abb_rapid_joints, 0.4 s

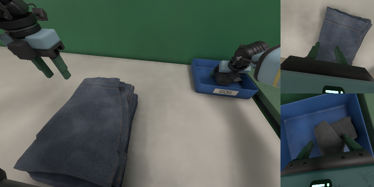R joints 127 28 -107 49 -96 55 28, 790 -336 854, 52 -11 -85, -6 -99 9, 98. L joints 137 61 -76 111 -76 108 55, 462 313 1019, 8 -2 -100, 3 -100 2, 50. Torso joints 321. Base. Head 10 45. Camera 221 14 1223, 70 12 -71, 17 -98 0
T_ROB_R: MoveAbsJ [127.5,28.3,-107.3,48.8,-96.0,55.0,28.2], vmax, fine, tool0;
T_ROB_R: g_MoveTo 98.1;
T_ROB_L: MoveAbsJ [136.8,61.3,-76.1,111.5,-76.4,107.9,54.7], vmax, fine, tool0;
T_ROB_L: g_MoveTo 49.6;
Set_torso [320.7];
Set_base [0.0,0.0,0.0];
Set_head [10.0,45.1];

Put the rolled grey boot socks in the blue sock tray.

T_ROB_R: MoveAbsJ [127.7,26.1,-110.0,48.4,-99.4,56.9,32.9], vmax, fine, tool0;
Set_base [-0.2,0.0,0.0];
Set_head [9.9,45.1];
